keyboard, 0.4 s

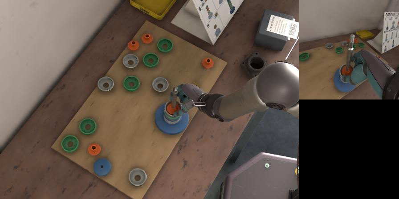R 95 1369 609, -49 87 -10, -20 0 98, 29, tips 15 16 125, 15 77 126, 7 43 66, -10 43 59, -21 39 53. Camera 1500, 1 91 42, 100 -1 0

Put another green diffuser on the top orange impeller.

> d22 r11 w32 z21 thumb 0 -3 0 index 0 3 0 middle 0 0 6 ring 0 -2 5 little 0 1 3
